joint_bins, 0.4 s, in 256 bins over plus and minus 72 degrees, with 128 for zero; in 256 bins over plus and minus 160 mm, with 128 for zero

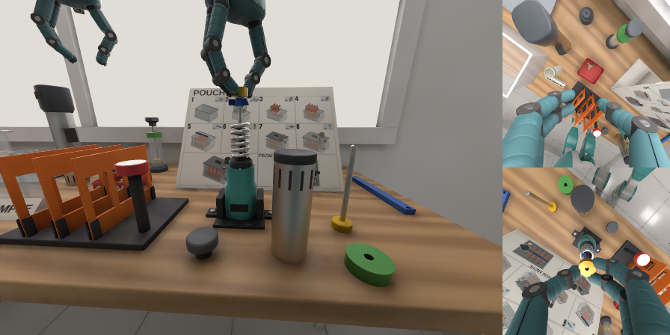R joints 154 50 -110 97 -51 76 129, 469 -46 221, 0 -1 -100, -43 90 -1, 12, tips 0 -16 145, 12 16 146, -12 10 146. L joints 139 50 -98 38 -65 105 -51, 642 257 303, 0 -1 -100, 38 -93 1, 32, tips 0 25 146, 12 -24 147, -12 -24 146. Torso joints 392. Base. Camera 189 -16 166, 95 -17 -26, -17 -98 0

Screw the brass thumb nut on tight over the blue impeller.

134 126 119 128 134 124 167 0 128 127 129 128 129 129 128 130 129 128 128 128 127 128 128 128 66 128 128 128 128 128 128 128 128 128 127 128 128 128
